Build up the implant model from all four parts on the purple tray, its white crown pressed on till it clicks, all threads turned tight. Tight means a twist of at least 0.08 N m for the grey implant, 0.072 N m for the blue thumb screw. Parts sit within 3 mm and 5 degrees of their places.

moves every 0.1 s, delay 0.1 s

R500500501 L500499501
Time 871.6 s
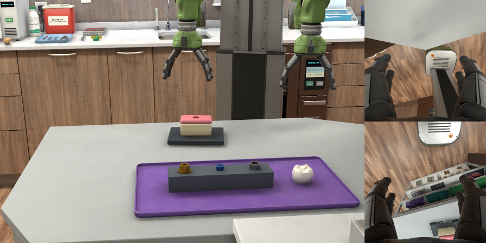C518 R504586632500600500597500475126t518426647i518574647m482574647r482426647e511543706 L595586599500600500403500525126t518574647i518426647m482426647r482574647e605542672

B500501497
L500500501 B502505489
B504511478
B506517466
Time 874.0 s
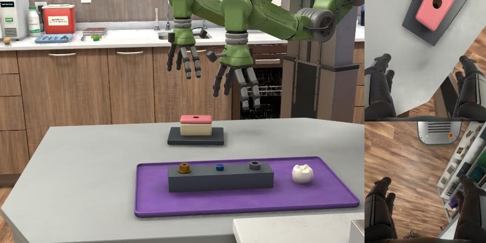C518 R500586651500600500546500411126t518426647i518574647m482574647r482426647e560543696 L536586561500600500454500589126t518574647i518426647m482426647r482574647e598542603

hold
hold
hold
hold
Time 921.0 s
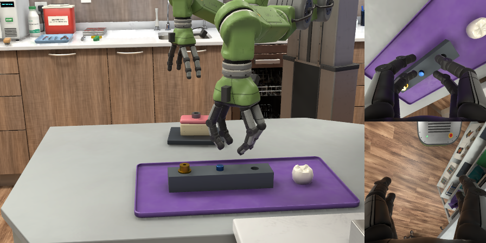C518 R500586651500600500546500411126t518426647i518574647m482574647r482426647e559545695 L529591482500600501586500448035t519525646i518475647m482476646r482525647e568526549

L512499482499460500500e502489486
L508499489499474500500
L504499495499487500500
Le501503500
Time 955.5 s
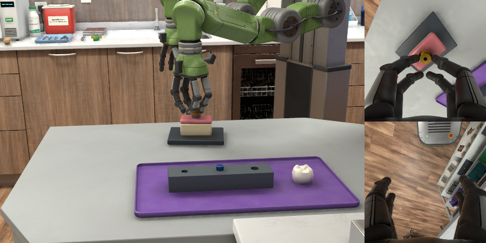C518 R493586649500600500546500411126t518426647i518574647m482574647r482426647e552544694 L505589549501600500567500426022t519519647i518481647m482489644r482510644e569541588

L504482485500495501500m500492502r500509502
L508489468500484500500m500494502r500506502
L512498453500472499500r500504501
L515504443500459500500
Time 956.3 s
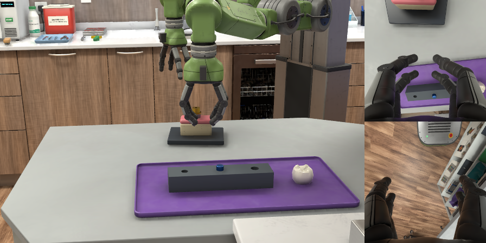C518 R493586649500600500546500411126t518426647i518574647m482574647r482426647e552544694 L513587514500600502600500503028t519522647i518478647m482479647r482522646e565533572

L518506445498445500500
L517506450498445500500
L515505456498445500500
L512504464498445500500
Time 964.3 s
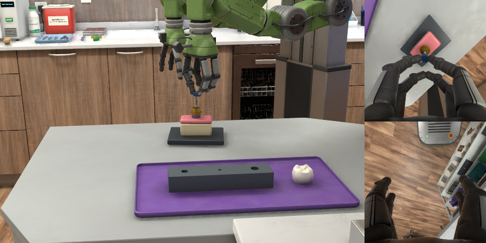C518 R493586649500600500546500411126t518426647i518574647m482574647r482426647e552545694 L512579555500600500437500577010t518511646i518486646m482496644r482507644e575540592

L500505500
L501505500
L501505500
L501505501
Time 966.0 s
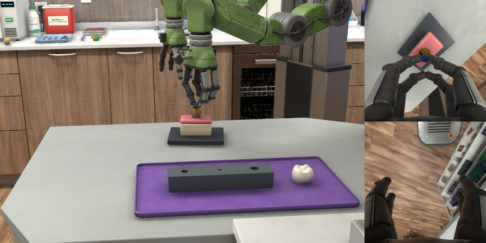C518 R493586649500600500546500411126t518426647i518574647m482574647r482426647e552545694 L512586555500600500441500581010t518511646i518486646m482496644r482507644e576545592

L504500493500554500500e499503497
L502500491500560500500e498499496
L500500491500561500500e497497495
L498500491500562500500e495497495
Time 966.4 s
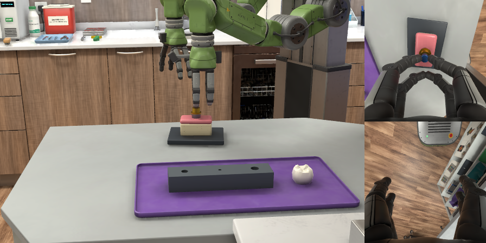C518 R493586649500600500546500411126t518426647i518574647m482574647r482426647e552544694 L513586552500600500509500600010t518511646i518486646m482496644r482507644e575546591

L496500492500562500500e494497495
L494500494500562500500e494498495
L493500495500562500500e493498495
L492500497500561500500e493498496
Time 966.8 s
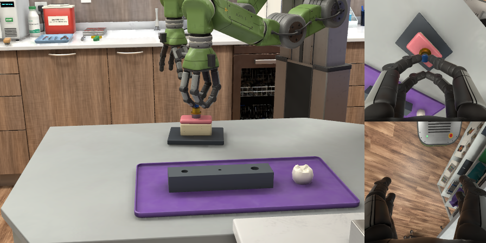C518 R493586649500600500546500411126t518426647i518574647m482574647r482426647e552544694 L511586548500600500583500555010t518512646i518486646m482496644r482507644e573544589

L492500499500561501500e493500497
L492500501500561501500e494502498
L492500503499562501500
L492500505499562500500e495502500
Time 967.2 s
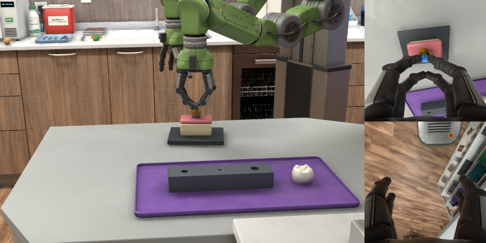C518 R493586649500600500546500411126t518426647i518574647m482574647r482426647e552544694 L507586548500600501595500470010t518512646i518486646m482496644r482507644e570544587

L494500507500561500500e496499501
L495500508500561500500e498499502
L497500509500562501500e500501503
L499500510500562501500e502500504
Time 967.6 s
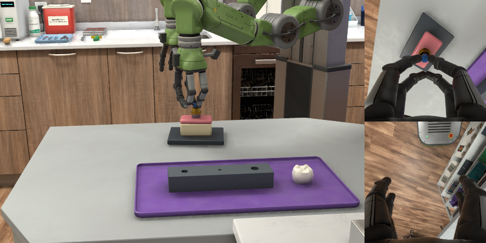C518 R493586649500600500546500411126t518426647i518574647m482574647r482426647e552544694 L504586550500600500537500407010t518512646i518486646m482496644r482507644e568544588

L501500510500561500500e503501505
L503500510500561500500e504502505
L505500509500561500500e506502505
L507500507500562501500e507502505
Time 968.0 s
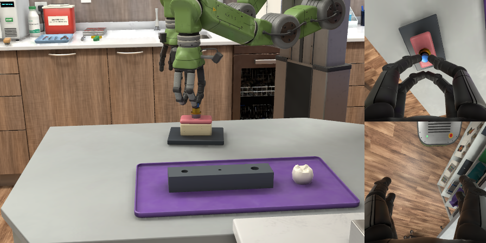C518 R493586649500600500546500411126t518426647i518574647m482574647r482426647e552544694 L504586554500600500451500413010t519512646i518486646m482496644r482507644e569545590

L508500506500562501500e508502505
L509500504500561500500e507504503
L509500503500559500500
L508500501500549500500
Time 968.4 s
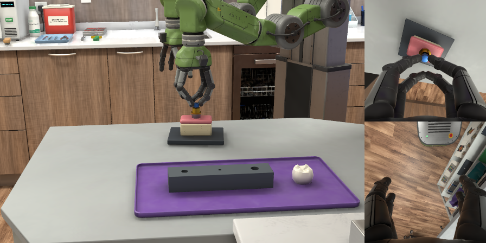C518 R493586649500600500546500411126t518426647i518574647m482574647r482426647e552544694 L507586556500600500401500483010t518512646i518486646m482496644r482507644e572546592

L506500500500536500500
L504500500500520500500
hold
hold
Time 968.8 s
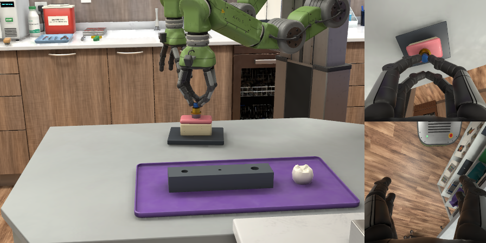C518 R493586649500600500546500411126t518426647i518574647m482574647r482426647e552544694 L510586556500600500407500536010t518512646i518486646m482496644r482507644e574549592

hold
Lt500492497i500512496m500508497r500492497
Lt500501500i500501500m500501500r500499500
Li500499500m500499500r500501500
L500500501500498500500t500501500i500499500m500499500r500501500
L499501501501488500500t500502499i500498499m500498499r500502499
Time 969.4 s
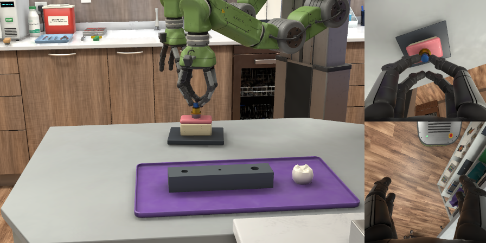C518 R493586649500600500546500411126t518426647i518574647m482574647r482426647e552544694 L510586556500600500407500537013t518513647i518484647m482494644r482508644e574549592

L498501501500476500500t500503500i500498500m500498500r500502500
L496500500500461500500t500505500i500495500m500491501r500507501
L494499500500450500500t500504500i500496500m500490502r500508502
L493499499500444500500t500503500i500499500m500491502r500507502
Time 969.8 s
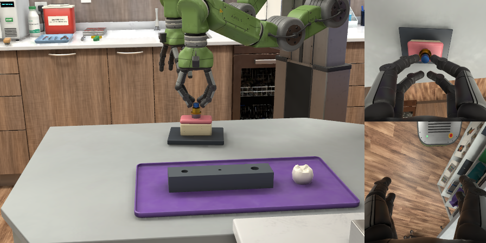C518 R493586649500600500546500411126t518426647i518574647m482574647r482426647e552544694 L508587556500600500400500495021t518518647i518481647m482489645r482513645e573547592

L493499497500443500500m500494501r500505501
L493499495500442500500
L495499494500442500500e494494496
L497499493499442500500e495497496
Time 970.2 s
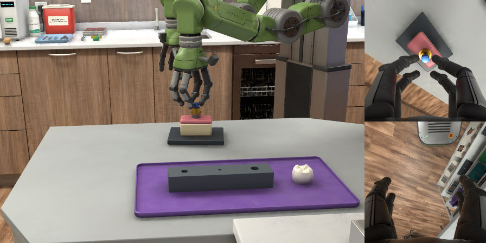C518 R493586649500600500546500411126t518426647i518574647m482574647r482426647e552544694 L505587555500600501436501423023t518519647i518480646m482481646r482519646e571541591

L498499492499442500500e496499496
L500499492500443500500e497498496
L502499492500443500500e498499496
L504499493500443500500e500499497
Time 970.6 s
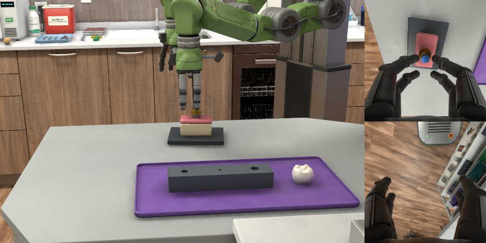C518 R493586649500600500546500411126t518426647i518574647m482574647r482426647e552544694 L504587551500600500514500401023t518519647i518480646m482481646r482519646e569540589

L505500493500442500500e501500498
L507500494500442500500e502501499
L508499495499443500500e503502500
L509499497499442500500e504502501
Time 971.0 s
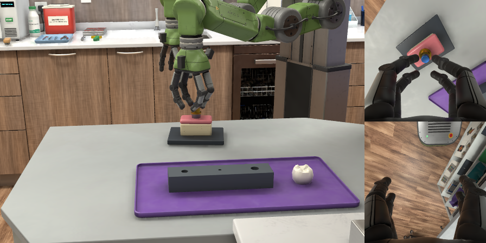C518 R493586649500600500546500411126t518426647i518574647m482574647r482426647e552544694 L506587548500600500583500444023t518519647i518480646m482481646r482519646e570540588

L509499499500442500500e505501501
L509499501500442500500e505502502
L509499503500443500500e506504503
L509500504500443500500e507504504
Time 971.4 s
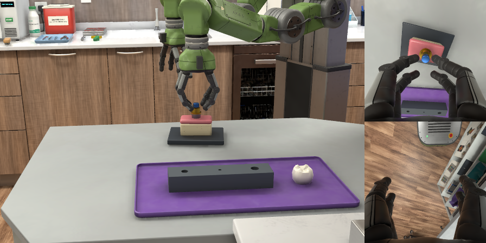C518 R493586649500600500546500411126t518426647i518574647m482574647r482426647e552544694 L509587548500600500597500524023t518519647i518480646m482481646r482519646e572541589

L508500506500442500500e507503505
L506499507500442500500
L505499508500442500500
L504500509500442500500
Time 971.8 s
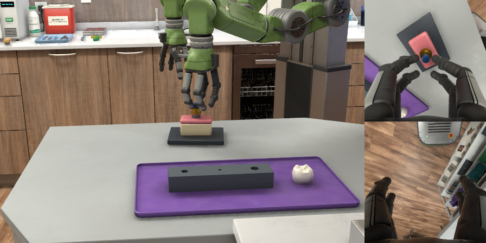C518 R493586649500600500546500411126t518426647i518574647m482574647r482426647e552544694 L512587550500600500548500588023t518519647i518481646m482481646r482519646e575541591

L502500509500445500500
L501499508500454500500
L500499506500466500500
L500500503500482500500
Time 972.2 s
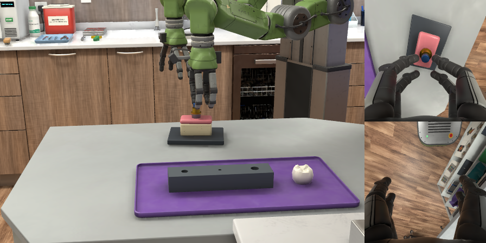C518 R493586649500600500546500411126t518426647i518574647m482574647r482426647e552544694 L513587553500600500477500597023t518519647i518481646m482481646r482519646e577539593

hold
hold
L501499501
Lt500497500i500502500m500502500r500498500
Lt500495500i500505500m500504500r500496500
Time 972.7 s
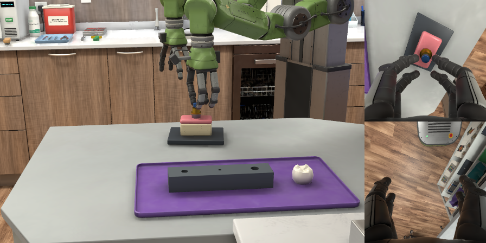C518 R493586649500600500546500411126t518426647i518574647m482574647r482426647e552544694 L513587553500600500468500595023t518519647i518481646m482481646r482519646e577539593

Lt500495500
Lt500495500i500505500m500504500r500496500
Lt500495500i500505500m500504500r500496500
Lt500500499i500501500m500504501r500496501
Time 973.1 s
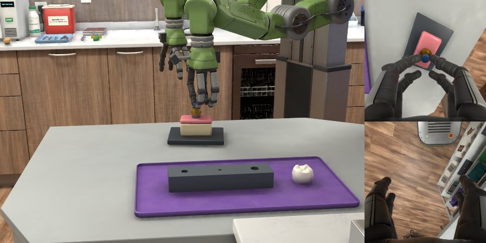C518 R493586649500600500546500411126t518426647i518574647m482574647r482426647e552544694 L513587553500600500468500595013t518514647i518485647m482486646r482515646e577539593

Lt500501499i500500499m500504500r500496500
Lt500495498i500506497m500504498r500497498
Lt500487496i500516494m500512494r500488494
Lt500481492i500525489m500520489r500480489
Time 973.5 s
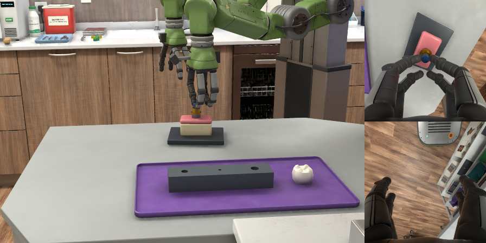C518 R493586649500600500546500411126t518426647i518574647m482574647r482426647e552544694 L513587553500600500468500595012t518514646i518486646m482491645r482510645e577539593

L501499500500501500500t500480491i500527487m500519490r500481490
L501499498500512500500
L502499496500525500500
L501499494500541500500
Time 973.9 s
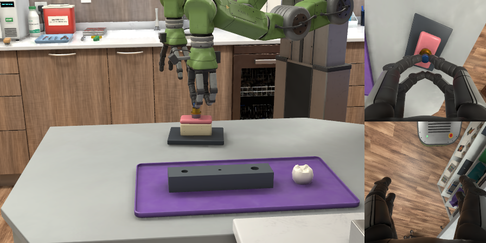C518 R493586649500600500546500411126t518426647i518574647m482574647r482426647e552544694 L513587553500600500479500598010t518512646i518487646m482495643r482506643e577540593

L500499492500553501500
L498499491500560501500
L497499492500561500500
L495499493500561500500
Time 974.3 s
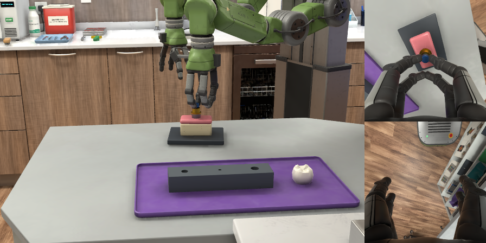C518 R493586649500600500546500411126t518426647i518574647m482574647r482426647e552544694 L512587550500600500553500585010t519513647i518487646m482495643r482506643e575543591

L493499495500561500500
L492499497500561500500e492501495
L492499499500561501500e493499496
L491499501500561501500e494499497
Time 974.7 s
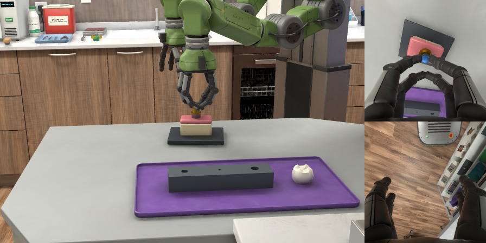C518 R493586649500600500546500411126t518426647i518574647m482574647r482426647e552544694 L509587547501600500599499513010t519512647i518487646m482495643r482506643e571545588

L491499503500561500500e494500498
L492499505500561500500
L493499507500561501500e496501500
L495499508500561501500e498500502
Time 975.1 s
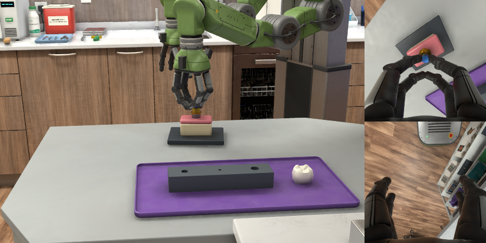C518 R493586649500600500546500411126t518426647i518574647m482574647r482426647e552544694 L505587549500600500573500432010t519512647i518487646m482495643r482506643e568545587

L497499509500560500500e500500503
L499499510500560500500e501500504
L501499510500561500500e502501504
L503499510500561500500e504501505
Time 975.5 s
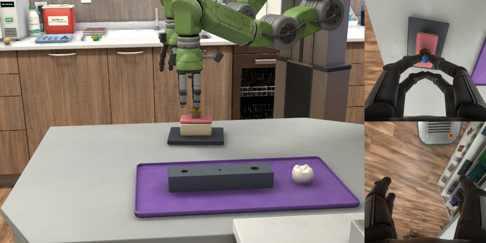C518 R493586649500600500546500411126t518426647i518574647m482574647r482426647e552544694 L504587552500600500495500400010t519512647i518487646m482495643r482506643e568545588

L505499510500561500500e505500505
L506499508500561500500e506500504
L508499507500561500500e507501504
L509499505500561500500e507502504
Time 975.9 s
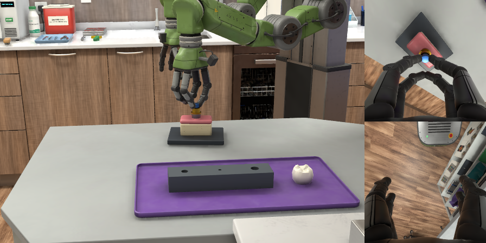C518 R493586649500600500546500411126t518426647i518574647m482574647r482426647e552544694 L506587555500600500419500441010t519512647i518487646m482495643r482506643e570546591

L510499503501559500500
L508499501501549500500
L506499500500536500500
L504499500500519500500
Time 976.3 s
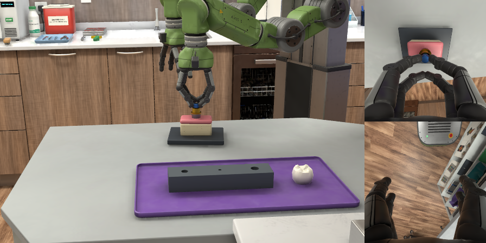C518 R493586649500600500546500411126t518426647i518574647m482574647r482426647e552544694 L509587556500600500401500514010t519512647i518487646m482495643r482506643e573548592

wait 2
Lt500485494i500520491m500513494r500487494
Lt500495498i500507497m500504498r500496498
Lt500501500i500499500m500499500r500501500
L501499501499497500500t500501500i500499500m500499500r500501500
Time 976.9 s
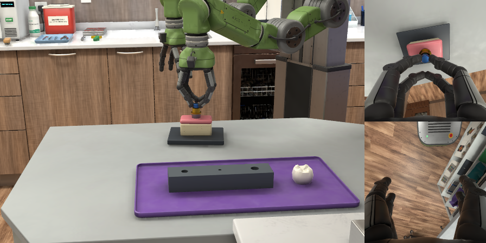C518 R493586649500600500546500411126t518426647i518574647m482574647r482426647e552544694 L509587556500600500403500524010t519513647i518486647m482495644r482506643e573548592

L499499501499488500500t500501500i500499500m500499500r500501500
L497500501500477500500t500502500i500498500m500498500r500502500
L495500500500462500500t500505499i500495499m500494500r500506500
L493500499500449500500i500495500m500491502r500508502
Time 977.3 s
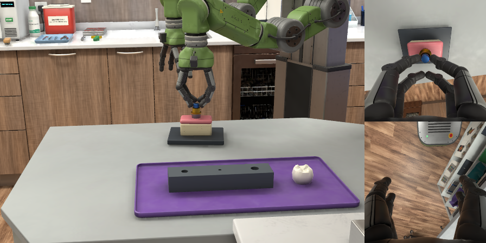C518 R493586649500600500546500411126t518426647i518574647m482574647r482426647e552544694 L509587556500600500400500508015t519515647i518484647m482492644r482508644e573547592

L493499498500444500500i500498500m500491502r500508502
L494499496500443500500r500506502
L495499494499443501500m500496501r500504501e495494497
L496499493499443501500e495498496
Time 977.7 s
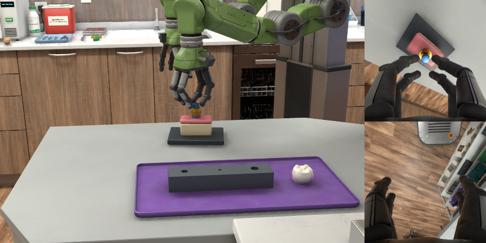C518 R493586649500600500546500411126t518426647i518574647m482574647r482426647e552544694 L506587555501600500423501436023t519520646i518480647m482483646r482517646e571542591

L498499493500443500500e495500495
L499499492500443500500
L501499492500442500500e498496496
L503499492500442500500e499497497
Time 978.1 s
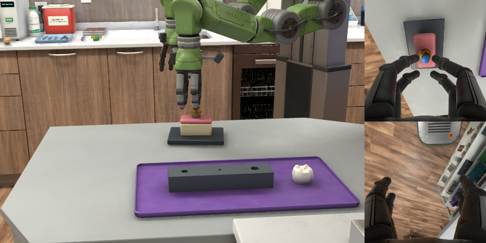C518 R493586649500600500546500411126t518426647i518574647m482574647r482426647e552544694 L504587552500600500495500400023t519520646i518481647m482481646r482519646e569541589

L505500493500443500500e501501498
L506499494500443500500e502501498
L507499495500443500500e503502499
L508499496500443500500e504501500
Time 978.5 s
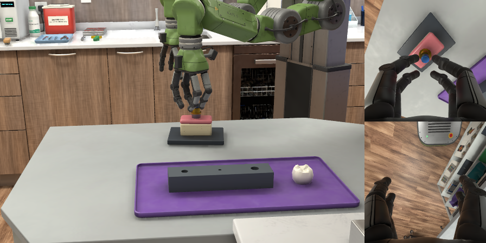C518 R493586649500600500546500411126t518426647i518574647m482574647r482426647e552544694 L505587549500600500571500429023t519520646i518481647m482481646r482519646e569541588

L510500498500443500500e505503501
L510499500500442500500e505503502
L509499502500442500500e506503503
L508499504500443500500e506502504
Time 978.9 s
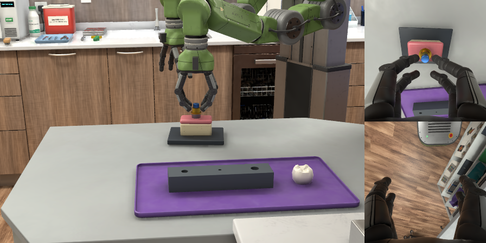C518 R493586649500600500546500411126t518426647i518574647m482574647r482426647e552545694 L509587547500600500600500505023t519520646i518481647m482481646r482519646e572542589

L508500505500443499500e506502504
L507500507500443499500
L506499508500443500500
L504499509500442500500
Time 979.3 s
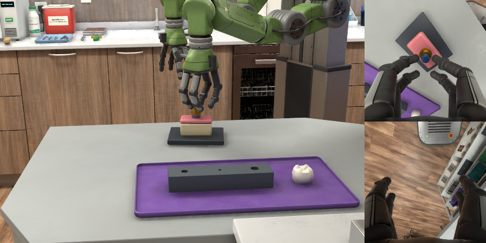C518 R493586649500600500546500411126t518426647i518574647m482574647r482426647e552545694 L512587549500600500564500577023t519520646i518481647m482481646r482519646e574542590

L503499509500442500500
L501500509500445500500
L500500507500454500500
L499499505500466500500
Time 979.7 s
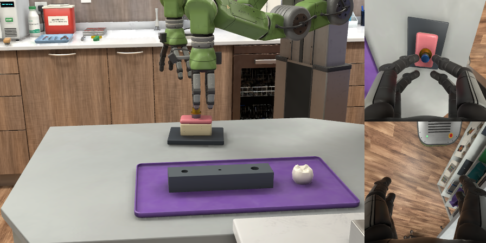C518 R493586649500600500546500411126t518426647i518574647m482574647r482426647e552545694 L513587553500600500487500599023t519520646i518481647m482481646r482519646e577539593

L500499503500482500500
L500499502500494500500
hold
hold
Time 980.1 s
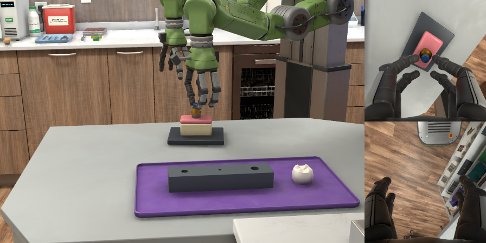C518 R493586649500600500546500411126t518426647i518574647m482574647r482426647e552545694 L512587554500600500456500590023t519520646i518481647m482481646r482519646e577540593

L501500500t500498500i500503500m500502500r500498500
Lt500496500i500505500m500504500r500496500
Lt500496500i500505500
Lt500496500i500505500m500504500r500496500
Lt500496500i500505500m500504500r500496500
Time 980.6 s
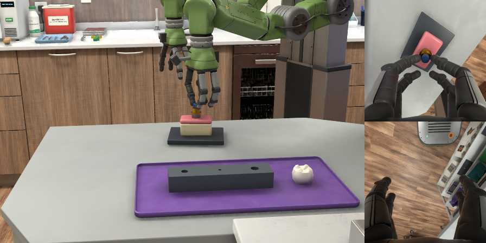C518 R493586649500600500546500411126t518426647i518574647m482574647r482426647e552545694 L512587554500600500457500590016t519516646i518485647m482484646r482516646e577540593

L501499501t500496501i500500499m500504501r500496501
Lt500501500i500500499m500504500r500496500
Lt500496498i500508497m500505498r500496498
Lt500489495i500519493m500513493r500487493
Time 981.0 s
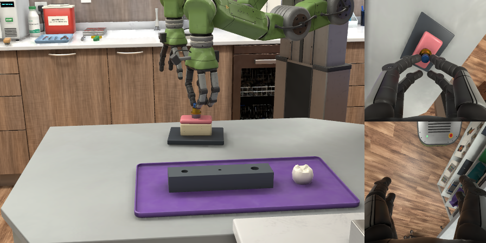C518 R493586649500600500546500411126t518426647i518574647m482574647r482426647e552545694 L512587554500600500457500590014t519514647i518485647m482489647r482511647e577540593

Lt500483492i500527488m500521489r500480489
L501499500500502500500t500482492i500527487m500518490r500482490
L502499499500512500500i500527487m500517491r500482491
L502499498500525500500t500482491m500517491
